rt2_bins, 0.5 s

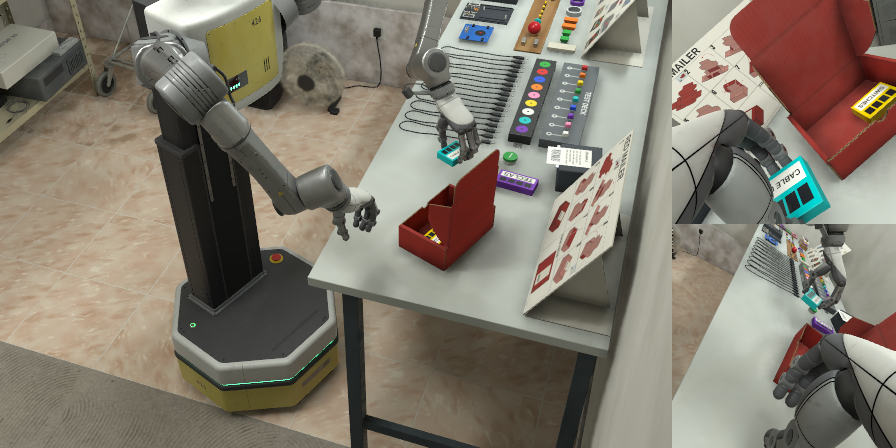R 553 -118 977, 0 0 -100, 1 100 0, 32, tips 15 27 134, 24 74 136, 6 75 135, -11 75 131. L 553 291 952, 0 0 -100, -99 16 0, 51, tips 13 -15 134, 25 -82 136, 6 -82 135, -12 -82 132. Base. Camera 1472 -1158 2240, -51 54 -67, 76 65 -4

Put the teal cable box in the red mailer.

0 128 128 128 128 128 128 177 128 128 128 128 128 128 128 128 128 128 128 128 154 58 124 128 128 151 166 128 127 128 128 128 128 128 128 128 128 128 128 128 128 128
